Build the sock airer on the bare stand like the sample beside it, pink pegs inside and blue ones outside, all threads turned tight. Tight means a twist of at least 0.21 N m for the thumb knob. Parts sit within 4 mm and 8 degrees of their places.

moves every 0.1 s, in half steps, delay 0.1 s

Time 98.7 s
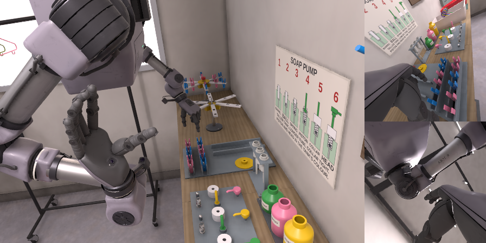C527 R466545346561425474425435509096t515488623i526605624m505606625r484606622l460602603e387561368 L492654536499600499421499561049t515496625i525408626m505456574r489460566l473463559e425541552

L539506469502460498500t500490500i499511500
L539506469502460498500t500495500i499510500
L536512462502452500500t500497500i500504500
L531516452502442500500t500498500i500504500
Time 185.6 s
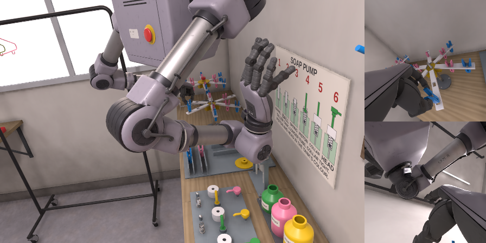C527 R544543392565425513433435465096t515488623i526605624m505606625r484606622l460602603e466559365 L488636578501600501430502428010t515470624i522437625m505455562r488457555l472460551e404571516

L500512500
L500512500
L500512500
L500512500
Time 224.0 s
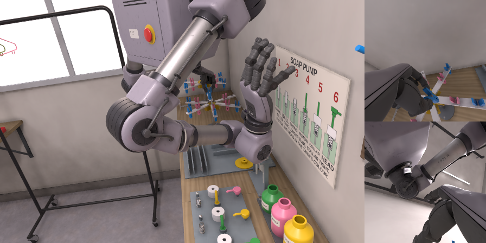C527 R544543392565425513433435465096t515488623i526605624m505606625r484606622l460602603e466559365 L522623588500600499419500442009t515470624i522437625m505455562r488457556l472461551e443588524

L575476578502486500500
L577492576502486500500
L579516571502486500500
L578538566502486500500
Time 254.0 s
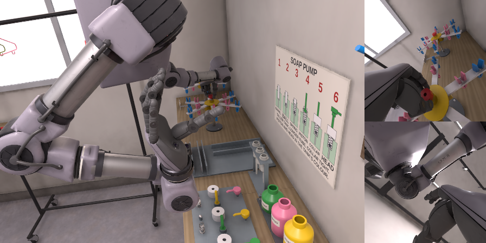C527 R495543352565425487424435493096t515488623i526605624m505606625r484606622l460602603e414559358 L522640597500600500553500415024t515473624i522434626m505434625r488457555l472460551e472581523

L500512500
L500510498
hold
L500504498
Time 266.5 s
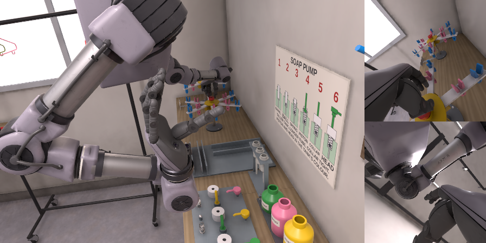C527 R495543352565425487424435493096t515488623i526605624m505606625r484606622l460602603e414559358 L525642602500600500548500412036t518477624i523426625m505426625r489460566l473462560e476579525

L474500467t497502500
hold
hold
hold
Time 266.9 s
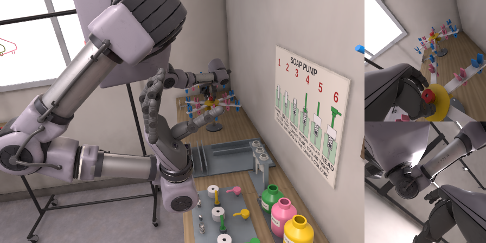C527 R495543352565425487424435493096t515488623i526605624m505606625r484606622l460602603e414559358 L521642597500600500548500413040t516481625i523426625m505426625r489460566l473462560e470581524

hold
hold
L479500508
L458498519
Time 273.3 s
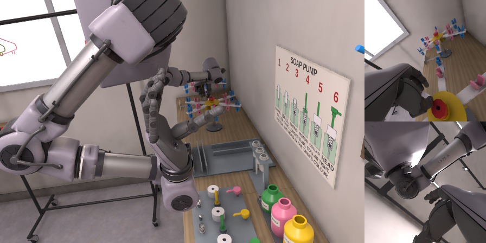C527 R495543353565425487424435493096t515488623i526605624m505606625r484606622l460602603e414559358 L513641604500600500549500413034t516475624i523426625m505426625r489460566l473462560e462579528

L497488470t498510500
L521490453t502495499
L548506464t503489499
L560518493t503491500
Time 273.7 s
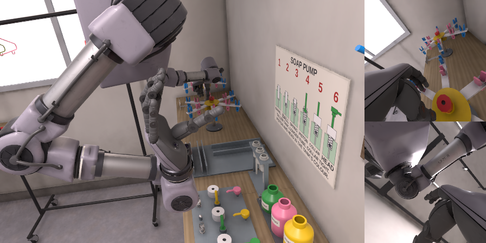C527 R495543352565425487424435493096t515488623i526605624m505606625r484606622l460602603e414559358 L514639597500600500549500413047t513488624i523426625m505426625r489460566l473462560e462581525

L547516505
hold
hold
hold
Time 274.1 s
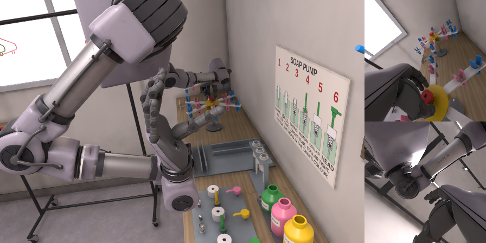C527 R495543352565425487424435493096t515488623i526605624m505606625r484606622l460602603e414559358 L521642597500600500549500413040t515481624i523426625m505426625r489460566l473462560e470581523

hold
L500500502
hold
hold
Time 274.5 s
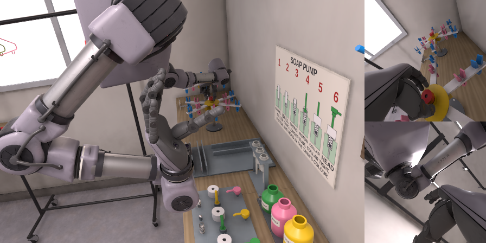C527 R495543352565425487424435493096t515488623i526605624m505606625r484606622l460602603e414559358 L521642597500600500549500413040t515481624i523426625m505426625r489460566l473462560e470581524

L479498506
L458496517
L453498530
L470498538t500494499
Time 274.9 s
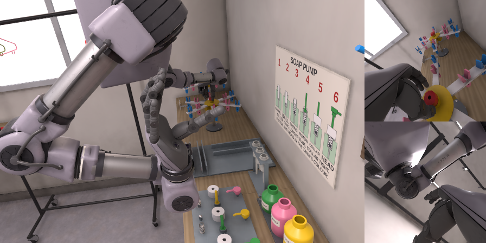C527 R495543352565425487424435493096t515488623i526605624m505606625r484606622l460602603e414559358 L516642599500600500548500412047t515488625i523426625m505426625r489460566l473462560e464580526

L493498543t501490499
L515498541t504488499
L535496528t506489499
L547496509t509493500
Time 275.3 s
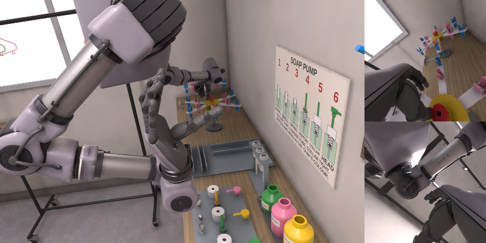C527 R495543352565425487424435493096t515488623i526605624m505606625r484606622l460602603e414559358 L514642607500600500548500412038t510479623i523426625m505426625r489460566l473462560e470577529

L540500483
L526504467t502502501
L504504461t499506501
L487504459t497511502
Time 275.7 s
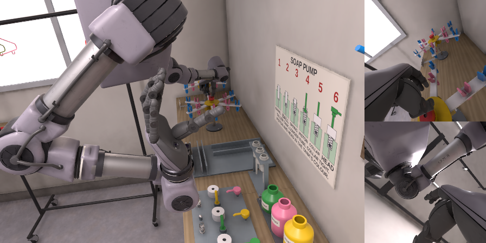C527 R495543353565425487424435493096t515488623i526605624m505606625r484606622l460602603e414559358 L522641604500600500548500413029t520470623i523426625m505426625r489460566l473462560e473579526

L467506472t494513502
L456508485t492517502
L452508502t487519502
L455510515t481518502
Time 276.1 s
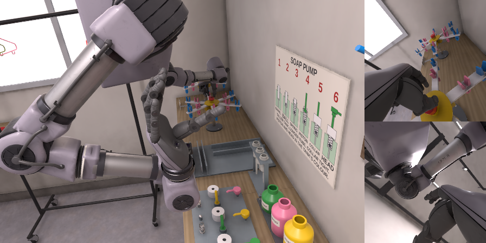C527 R496543353565425487424435493096t515488623i526605624m505606625r484606622l460602603e414559358 L518640602502600501549500413037t534477623i523426625m505426625r489460566l473462560e466580526

L472510523t476514501
L489510523t474507500
L508510515t473500499
L519508504t476494499
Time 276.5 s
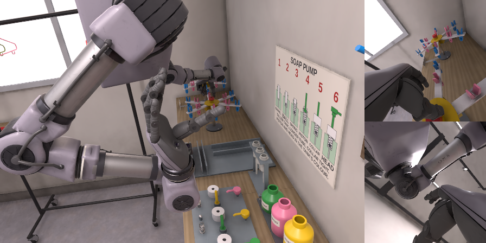C527 R496543352565425487424435493096t515488623i526605624m505606625r484606622l460602603e414559358 L518640607502600500550499413054t525494625i523426625m505426625r489460566l473462560e472577529

L517502506t482491499
L511494509t485490498
L517490488t490490498
L525490459t493490498
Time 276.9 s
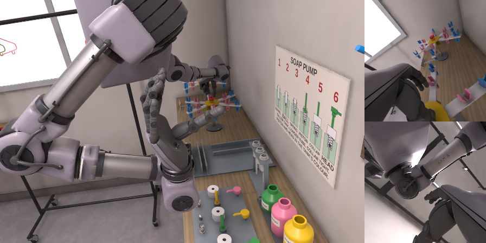C527 R496543352565425487424435493096t515488623i526605624m505606625r484606622l460602603e414559358 L523640609501600500550500413046t508487624i523426625m505426625r489460566l473462560e478576528

L503508439t497493499
L473522441
L470518465t504500501
L478516482t503505501
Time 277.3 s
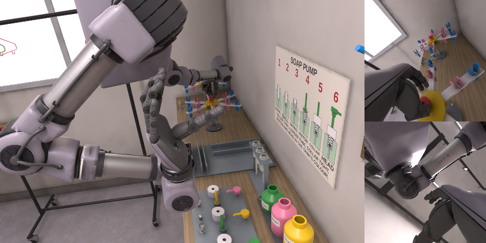C527 R496543353565425487424435493096t515488623i526605624m505606625r484606622l460602603e414559358 L523640599501600501549500413034t510474623i523426625m505426625r489460566l473462560e471580524

Lt503507502
L489516491t501508502
Lt499509502
Lt498507501
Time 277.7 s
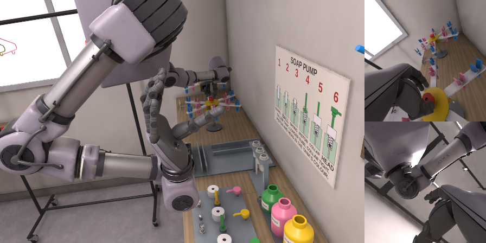C527 R495543352565425487424435493096t515488623i526605624m505606625r484606622l460602603e414559358 L521641597500600500549499413041t515482625i523426625m505426625r489460566l473462560e470581524

Lt500501500
Lt500498499
L500500502
L502500504t500498500
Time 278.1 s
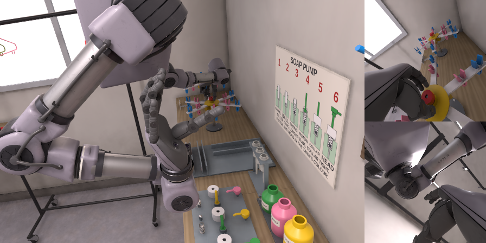C527 R495543352565425487424435493096t515488623i526605624m505606625r484606622l460602603e414559358 L521642597500600500549500413041t515482624i523426625m505426625r489460566l473462560e470581524

L502498504
hold
hold
hold
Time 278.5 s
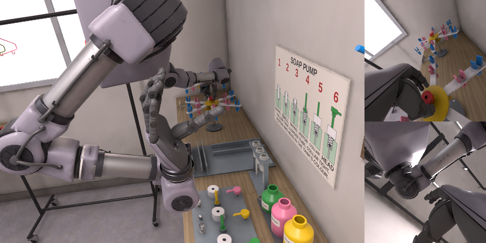C527 R495543352565425487424435493096t515488623i526605624m505606625r484606622l460602603e414559358 L521641598500600500549500413040t515481625i523426625m505426625r489460566l473462560e470581524

L504498498t500496500i500503500m500503500
L506496495t500493500i499506500m500506500
Lt500490500i499509500m500509500
L502502500t500495500i500504500m500506500
Lt500500499i500505500m500504500
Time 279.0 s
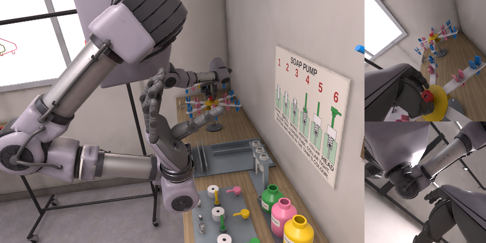C527 R495543352565425487424435493096t515488623i526605624m505606625r484606622l460602603e414559358 L522641597500600500548500413027t515475625i522433625m505432625r489460566l473462560e471581523

Lt501493498i500502499m500502499
Lt502479494i499508498m500507497r500500498l500500498
Lt504468489i499512496m500512495r500500497
Lt504466487i499514495m500514494l500500497
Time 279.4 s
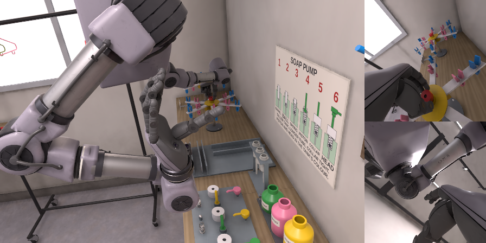C527 R495543352565425487424435493096t515488623i526605624m505606625r484606622l460602603e414559358 L522641597500600500548500413024t514473624i522435625m505433625r489460564l473462558e471581523

Lr500500497
Lt505468488m500515494r500500497l500500498
Ll500500498
Lt505469488i499513496m500514494r500500497l500500498
L498500502500512500500t505470489i499512496m500514495l500500498
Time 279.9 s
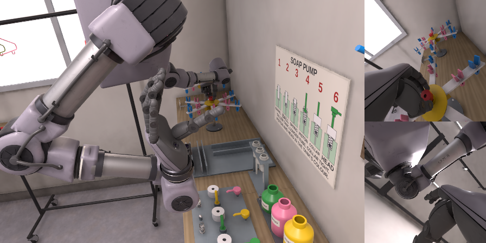C527 R495543352565425487424435493096t515488623i526605624m505606625r484606622l460602603e414559358 L522641597500600500548500412023t514473624i522436624m505434625r489460561l473462555e471581523

L498500502500526500500
L498500502500544500500t504472490m500513495r500499498l500499498
L500500502500556500500i499511496m500512495r500499498l500499498
L498500500502564500500t501473490i499510497r500499498
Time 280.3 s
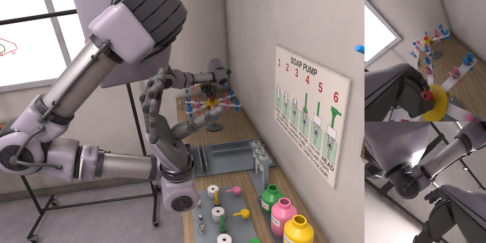C527 R495543352565425487424435493096t515488623i526605624m505606625r484606622l460602603e414559358 L522641597500600499528499404022t517473624i522437624m505435624r488459558l473462553e462582524

L498500500502564500500t500474491m500510496r500499498l500499499
L498500502500564500500
L498500502500566500500t497475491r500499499l500499499
L498500502500564500500t495476491i499509497r500499500l500499499
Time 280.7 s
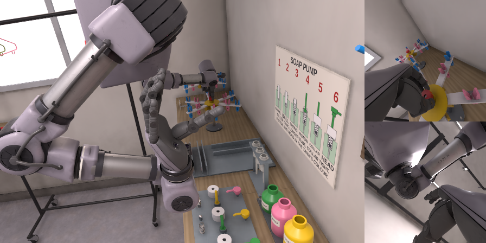C527 R495543352565425487424435493096t515488623i526605624m505606625r484606622l460602603e414559358 L522641597500600500484500401020t520471624i522437624m505436624r488458556l472461552e449579528

L498500502500566500500t494476492
L496500504500566500500
L496500504500562500500t493477492
L496498504500548498500t492477492i500508498
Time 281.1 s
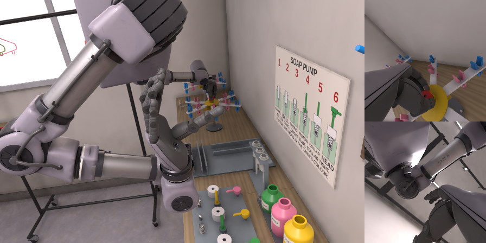C527 R495543352565425487424435493096t515488623i526605624m505606625r484606622l460602603e414559358 L522642596500600500442500418019t521471624i522437624m505436624r488457556l472460551e441574533

L496498504502534498500
L496500504502526500500t490478492m500508497
L499500506500524500500
L497498506500524500500t488479492
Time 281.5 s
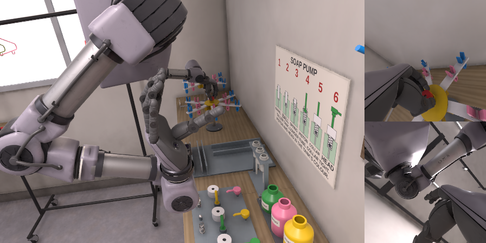C527 R495543352565425487424435493096t515488623i526605624m505606625r484606622l460602603e414559358 L522641596500600500425500434019t522471624i522437625m505436624r488457556l472460551e439571536

L498498502502494500500
Lt487479492
hold
hold
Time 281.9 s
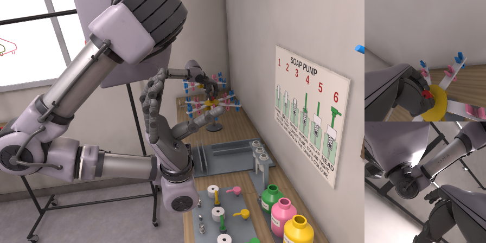C527 R495543352565425487424435493096t515488623i526605624m505606625r484606622l460602603e414559358 L523641596501600500427501432020t519470624i522437625m505434624r488457556l472460551e439571535

Lt488480492i500508497m500510496
Lt495489497i500504499m500506498
L499498506t499499500i500501500m500501500
Lt500501500i500499500m500499500
L498498504i500499500
Lt498500500i500499500m500498500
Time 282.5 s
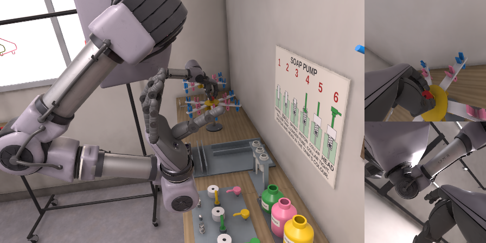C527 R495543352565425487424435493096t515488623i526605624m505606625r484606622l460602603e414559358 L523641596501600500426501432023t521473624i522436625m505434625r488457556l472460551e439571535

L498496502t498500500i500498500
L498490502t498503499i500495500m500496500
L498478502t496508499i501491500m500492500r500502504l500502504
L501464494t495513499i501489500m500489500r500501505l500501504
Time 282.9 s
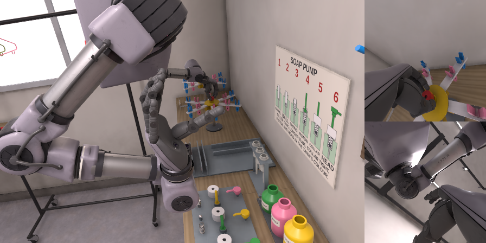C527 R495543352565425487424435493096t515488623i526605624m505606625r484606622l460602603e414559358 L522640596501600501426501433029t520476624i522433625m505431625r488457556l472460551e437570537

L501448478t496514500i501488500m500488500r500501505l500501505
L501438460t498510501i501489501m500489501r500501506l500501505
L501436441m500494501
L502440433498500500500m500498500r500501504l500501503
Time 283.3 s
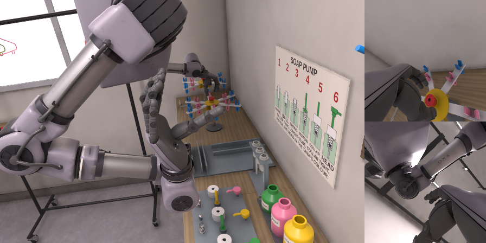C527 R495543352565425487424435493096t515488623i526605624m505606625r484606622l460602603e414559358 L522629591501600501426501433058t515490624i524418625m505416625r489459563l473462557e430561542

L503446435i500499500
L502456449
L502466462
L501480476
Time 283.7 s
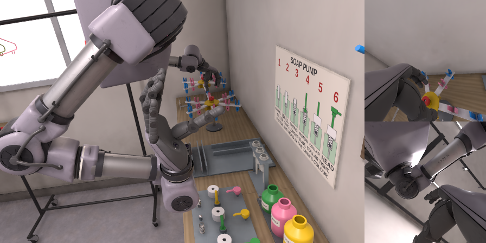C527 R495543352565425487424435493096t515488623i526605624m505606625r484606622l460602603e414559358 L523618579501600501426501433060t515491625i524416626m505416625r489460566l473462559e425550547

L501492488
hold
L500500500
hold
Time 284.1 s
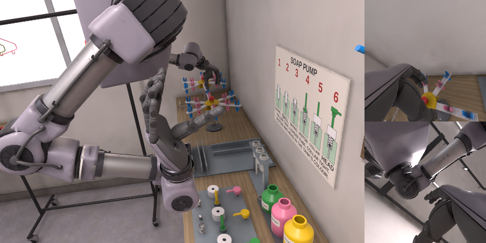C527 R495543352565425487424435493096t515488623i526605624m505606625r484606622l460602603e414559358 L523616576500600500426501433060t515491625i524416626m505416625r489460566l473462559e425549548

hold
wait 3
L498500498
hold
hold
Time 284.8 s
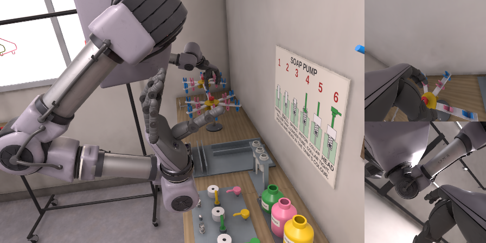C527 R495543352565425487424435493096t515488623i526605624m505606625r484606622l460602603e414559358 L523616576500600500426500433060t515491625i524416626m505416625r489460566l473462559e425548548

hold
L500500500
hold
hold
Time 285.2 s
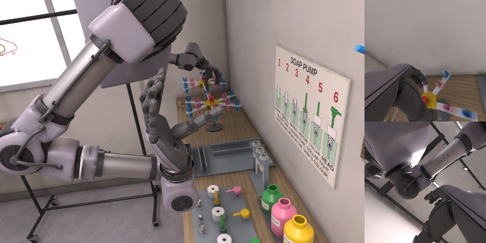C527 R495543352565425487424435493096t515488623i526605624m505606625r484606622l460602603e414559358 L523616576500600500426500433060t515491625i524416626m505416625r489460566l473462559e425548548

hold
hold
hold
hold
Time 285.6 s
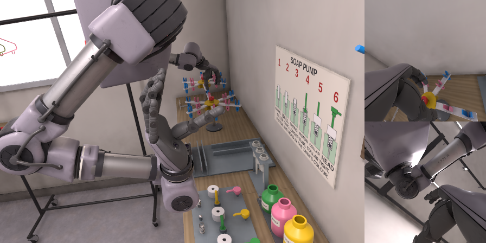C527 R495543352565425487424435493096t515488623i526605624m505606625r484606622l460602603e414559358 L523616576500600500426500433060t515491625i524416626m505416625r489460566l473462559e425548548

done
